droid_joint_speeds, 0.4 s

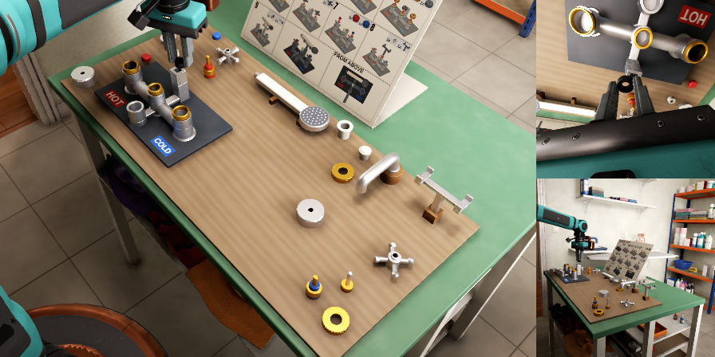R joints -27 -1 102 0 79 -3, 580 260 131, 0 0 -100, -50 87 0, 23. Camera 198 -506 790, 39 49 -78, 79 -61 1

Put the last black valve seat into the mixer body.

[0.18, -0.24, 0.29, 0.00, -0.05, -0.18, 0.87]
